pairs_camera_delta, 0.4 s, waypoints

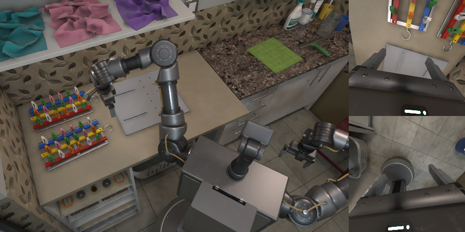R 579 217 1232, -6 58 81, 88 41 -23, 110. L -312 -47 1186, -7 58 82, -52 -72 46, 106. Base. Camera 1977, 6 -58 -81

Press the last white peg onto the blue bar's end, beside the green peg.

R: position x=-1 y=+0 z=+0 | L: position x=+42 y=-13 z=-11 rotation rx=-0.3 ry=+0.5 rz=-0.1 grip=+4 | base forward=+0 left=+0 turn_left=+0.0
